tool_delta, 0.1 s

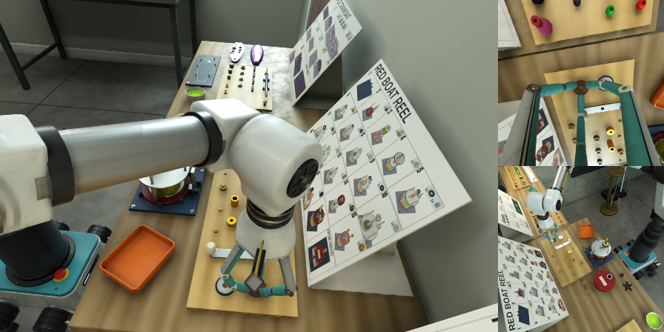R 44 506 244, 0 100 0, -74 0 68, 22, tips 0 -16 199, 15 9 198, -16 9 199. Base. Camera 530, 4 68 73, 100 -6 0

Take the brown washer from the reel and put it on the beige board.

R500500503500500500485t500510497i486492495m514492495 B500500500
